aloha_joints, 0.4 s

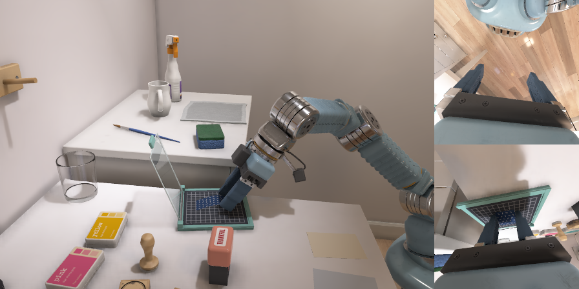R joints 21 37 48 52 -71 80 45, 683 -382 778, 46 -31 -83, 56 83 0, 38. L joints -61 12 -10 71 -11 113 48, 310 32 905, 0 0 -100, 0 100 0, 94. Torso joints 194. Camera 1093 100 1179, -57 -72 -40, -79 61 2
[-1.063, 0.201, -0.172, 1.238, -0.200, 1.974, 0.836, 1.00, 0.368, 0.637, 0.840, 0.915, -1.232, 1.402, 0.777, 0.40, 0.194]

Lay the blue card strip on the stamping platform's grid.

[-1.063, 0.202, -0.172, 1.235, -0.201, 1.976, 0.835, 1.00, 0.375, 0.638, 0.846, 0.919, -1.230, 1.398, 0.771, 0.57, 0.193]
